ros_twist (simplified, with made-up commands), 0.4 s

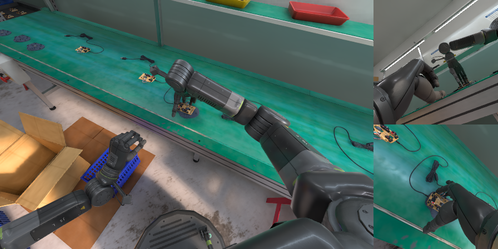R 576 -155 24, -12 19 -97, 71 -67 -22, 96, tips 15 -12 123, 21 106 124, 4 154 102, -13 109 121, -28 104 102. L 459 23 44, 64 -75 -19, -15 12 -98, 8, tips 18 -13 124, 20 -34 105, 5 -38 105, -9 -33 67, -19 -33 63. Camera 146 -25 511, 55 -22 -81, -30 -95 5

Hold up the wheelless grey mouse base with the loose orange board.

right_twist: {linear: {x: -0.078, y: 0.081, z: 0.002}, angular: {x: 0.00, y: -0.01, z: -0.20}}
right_gripper: {position: 0.096}
right_thumb: {thumb_x: 0.000, thumb_y: 0.000, thumb_z: 0.000}
right_index: {index_x: 0.000, index_y: 0.000, index_z: 0.000}
right_middle: {middle_x: 0.000, middle_y: 0.000, middle_z: 0.000}
right_ring: {ring_x: 0.000, ring_y: 0.000, ring_z: 0.000}
right_little: {little_x: 0.000, little_y: 0.000, little_z: 0.000}
left_twist: {linear: {x: -0.001, y: 0.001, z: 0.000}, angular: {x: 0.00, y: 0.00, z: 0.00}}
left_gripper: {position: 0.008}
left_thumb: {thumb_x: 0.000, thumb_y: 0.000, thumb_z: 0.000}
left_index: {index_x: 0.000, index_y: 0.000, index_z: 0.000}
left_middle: {middle_x: 0.000, middle_y: 0.000, middle_z: 0.000}
left_ring: {ring_x: 0.000, ring_y: 0.000, ring_z: 0.000}
left_little: {little_x: 0.000, little_y: 0.000, little_z: 0.000}
